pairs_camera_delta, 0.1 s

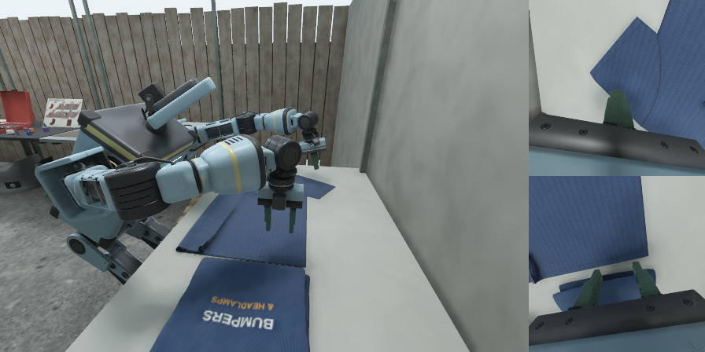R 42 136 632, 0 92 38, 98 7 -16, 50. L 235 -43 1064, 24 91 34, -95 16 25, 0. Base. Camera 481, 0 -92 -39

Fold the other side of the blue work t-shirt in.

R: position x=-1 y=+0 z=+0 | L: position x=-1 y=-1 z=-1 grip=+1 | base forward=+50 left=-1 turn_left=-0.1
